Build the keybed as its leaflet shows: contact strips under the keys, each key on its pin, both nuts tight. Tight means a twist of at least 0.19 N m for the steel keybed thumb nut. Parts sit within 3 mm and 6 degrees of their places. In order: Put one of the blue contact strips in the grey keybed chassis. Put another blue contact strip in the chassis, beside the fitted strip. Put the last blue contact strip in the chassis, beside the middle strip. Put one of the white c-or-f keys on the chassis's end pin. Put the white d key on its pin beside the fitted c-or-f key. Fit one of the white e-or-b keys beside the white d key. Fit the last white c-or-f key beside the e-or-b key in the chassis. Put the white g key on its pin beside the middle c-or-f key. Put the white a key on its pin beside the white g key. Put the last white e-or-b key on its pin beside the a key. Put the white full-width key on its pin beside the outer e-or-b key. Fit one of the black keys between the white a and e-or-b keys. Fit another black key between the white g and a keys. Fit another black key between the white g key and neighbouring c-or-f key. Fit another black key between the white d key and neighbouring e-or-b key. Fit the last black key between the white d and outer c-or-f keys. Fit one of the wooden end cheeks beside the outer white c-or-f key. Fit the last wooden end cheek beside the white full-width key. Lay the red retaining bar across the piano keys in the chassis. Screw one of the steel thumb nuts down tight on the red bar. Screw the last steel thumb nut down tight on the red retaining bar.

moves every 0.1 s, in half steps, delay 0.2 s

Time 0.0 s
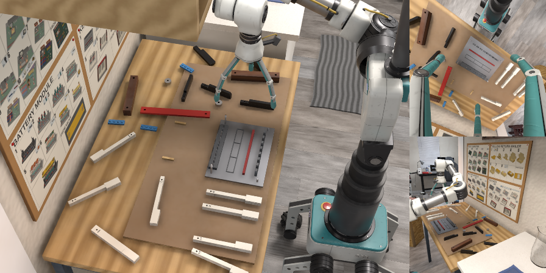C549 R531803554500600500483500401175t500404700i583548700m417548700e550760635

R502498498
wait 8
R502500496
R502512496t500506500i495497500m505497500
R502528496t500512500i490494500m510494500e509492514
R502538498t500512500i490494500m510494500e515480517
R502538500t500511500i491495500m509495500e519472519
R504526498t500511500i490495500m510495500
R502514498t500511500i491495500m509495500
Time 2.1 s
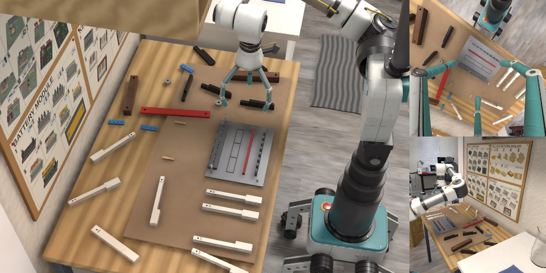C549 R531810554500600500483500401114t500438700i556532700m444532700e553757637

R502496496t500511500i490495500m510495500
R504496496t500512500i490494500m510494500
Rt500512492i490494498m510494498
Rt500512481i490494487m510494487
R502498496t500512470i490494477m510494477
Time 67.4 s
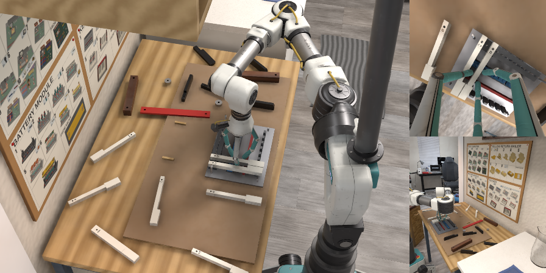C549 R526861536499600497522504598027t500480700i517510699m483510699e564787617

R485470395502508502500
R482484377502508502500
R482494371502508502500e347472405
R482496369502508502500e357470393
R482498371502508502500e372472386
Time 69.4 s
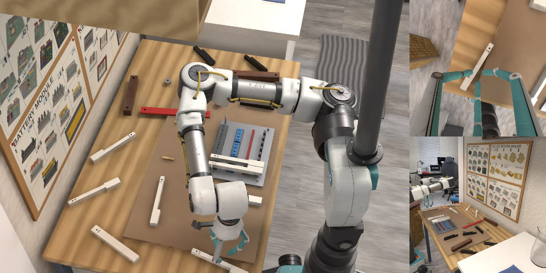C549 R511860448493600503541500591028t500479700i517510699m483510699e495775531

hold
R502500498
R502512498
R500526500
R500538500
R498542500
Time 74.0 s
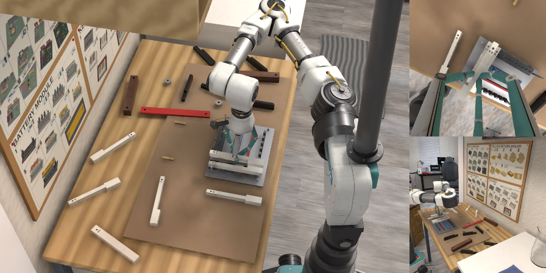C549 R526851535499600500524501597008t500486699i506506697m495507697e563784617

R505532518502498500500
R502518504
hold
hold
hold
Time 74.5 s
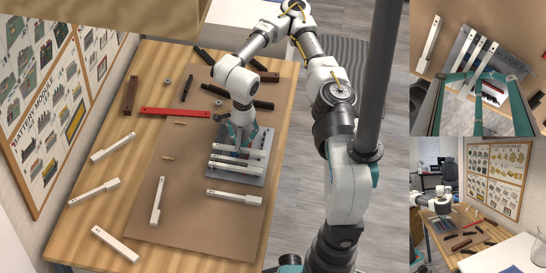C549 R527858543500600500522500598008t500486699i506506697m495507697e571787619

R502500498498502504500
R502502498494502506500
R502504498i494492496m505491496
R502504498
R500506498i494494497m506493497
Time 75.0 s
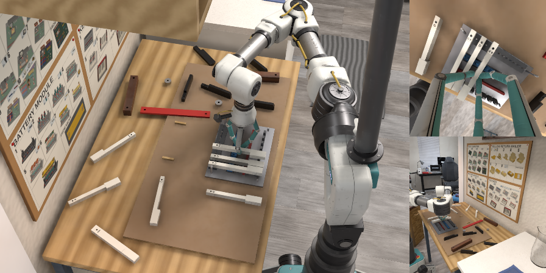C549 R527858543498600498523502597008t500486699i506506697m495506697e575788620

R502508498
R502512498
R502514498
R502512498
R502508498t500509497i496495498m505494497
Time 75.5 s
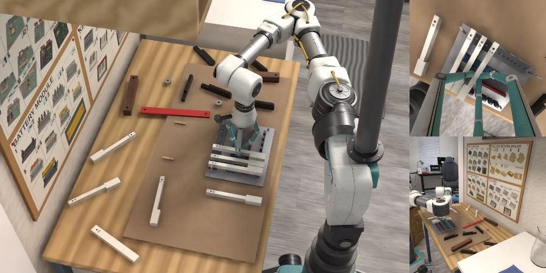C549 R527861543497600498523503597008t500486699i505507697m495507697e575788620

Rt500503499i499498499m502498499
Rt500499500i501500500m499500500
Rt500499500i501500500m499500500
Rt500498500i502501500m498501500
Rt500498500i503501500m498501500
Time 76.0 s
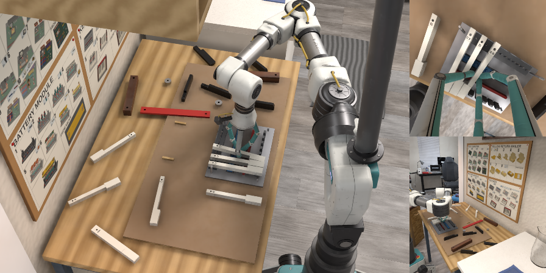C549 R527862543497600498522503597012t500484699i506508697m494508697e575788620

Rt500496500i504502500m496502500
Rt500498500
Ri505501501m494501501
Ri505500502m494500502
Ri505500502
Rm497500501
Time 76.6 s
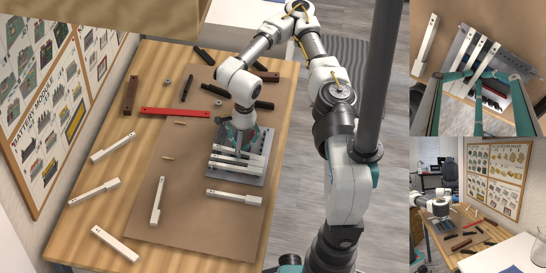C549 R527862543497600498522503597021t500481699i512510698m488509698e575788620

hold
Ri501500500
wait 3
R502496498t500502500i498499500m502499500
Rt500505500i497498500m504498500
Ri497498500
Rt500505500i497498500m504498500
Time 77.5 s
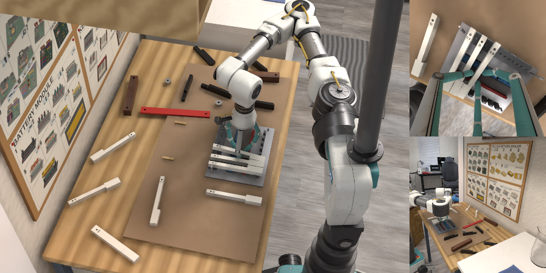C549 R527862543497600498522503597020t500484699i514508699m486508699e575788620

Rt500499500i496498500m504497500
Rt500499500i496497500m500499500
Rt500502499i500499499m501499499
Rt500508498i496497498m506496497
Rt500512497i491494496m511493496
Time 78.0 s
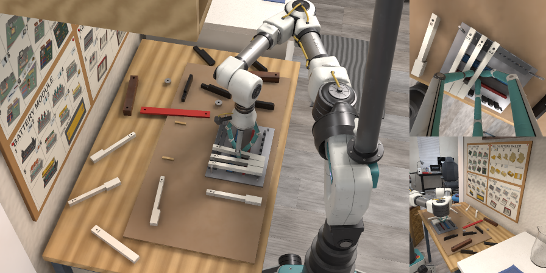C549 R527862543497600498522503597017t500483700i511507699m488507700e575788620

Rt500513496i487492495m513491495
R502496498i490492496m510492496
R502490498i495492497m505492497
R502482496i497492498m505491497
R502476496
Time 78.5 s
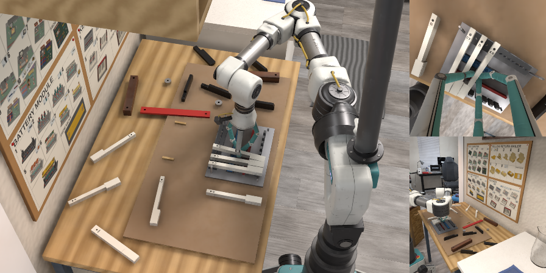C549 R527861543497600498523503597008t500485699i506506697m495506698e575788620

R502476496
R502482498i493493497m508492496
hold
hold
hold
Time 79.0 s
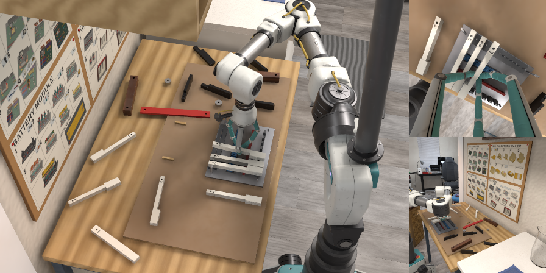C549 R528858543497600498522503597008t500485699i506506697m495506698e575788620

R500498498500500496500
R498500498500500490500
R496502498497500488500
R496502498497500488500
R500502498498500492500
R502504498
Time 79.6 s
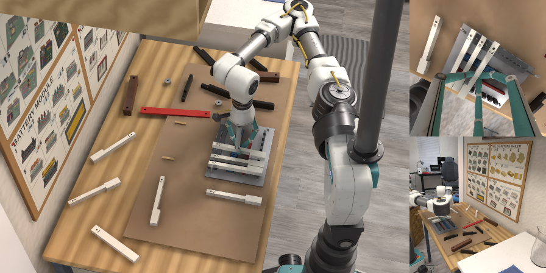C549 R527858543503600497523502597008t500485699i506506697m495506698e573788619

R502506496
R502508496
R502510498
R502514498
R502512498
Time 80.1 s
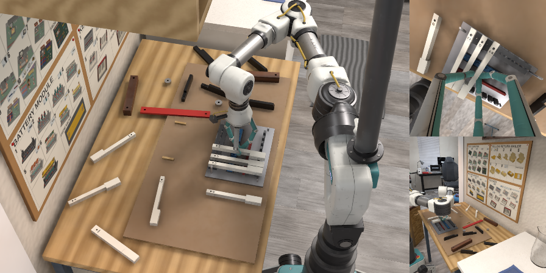C549 R527860543505600496523502597008t500485699i506506697m495506698e572788619

R502508498i494493497m507492496
Rt500508497i498496498m503495498
R502500498t500501499i505500501m494500501
Rt500496500i510503502m489503502
Rt500495500i511503502m488503502
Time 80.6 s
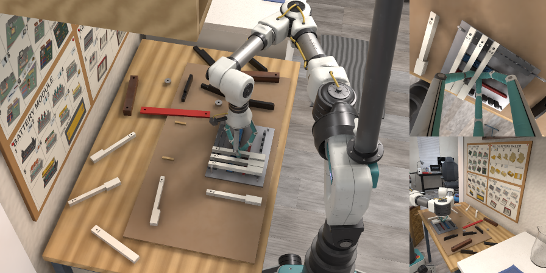C549 R527862543505600496523502597009t500485699i506507697m495506698e572789619

Ri510503501m490503501
Ri503501500m497501500
hold
hold
Ri499500500m501500500
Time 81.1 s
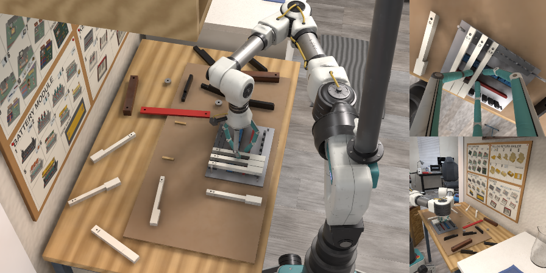C549 R527862543505600496523502597027t500480699i517510699m483510699e572789619

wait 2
R498478494502502500500
R490458490502508500500i501500500m499501500
R467446474502522500500e455478490
R442452457502540500500e423474480
R417468442504554500500e394470469
R403484433506564500500
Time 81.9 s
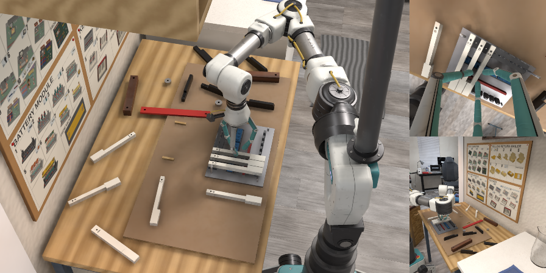C549 R522855540505600497533502594029t500480699i518510699m482511699e564786617

R398492429506568502500
R398496427504570502500
R398498427504570504500
R396498427502570504500
R396498427504570504500e411486432
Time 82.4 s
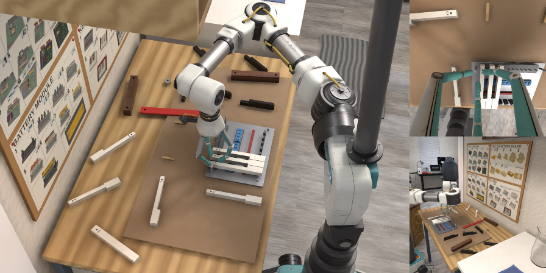C549 R501853525504600498574498567029t500480699i518510699m482511699e538781605

R396498429502570504500e419486430
R396498429502570504500e422488426
R396498429502570504500e428492425
R398500429502568504500e430496419
R405504432502566504500e438496421
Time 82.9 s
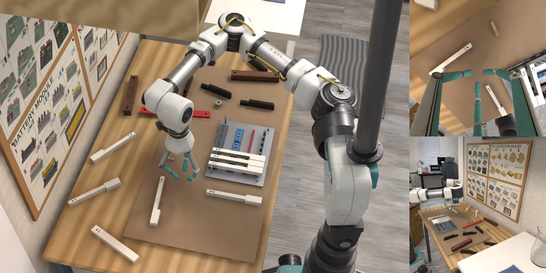C549 R475853509502600499599498516029t500480699i518510699m482511699e519778588

R427520447502550504500
R454532466502532504500
R481530485500514504500
R494514494
hold
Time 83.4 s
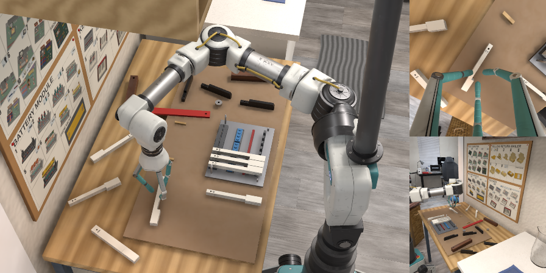C549 R463858500501600501599499487029t500480699i518510699m482511699e509779575

hold
hold
R502512498
R504526498
R504540498
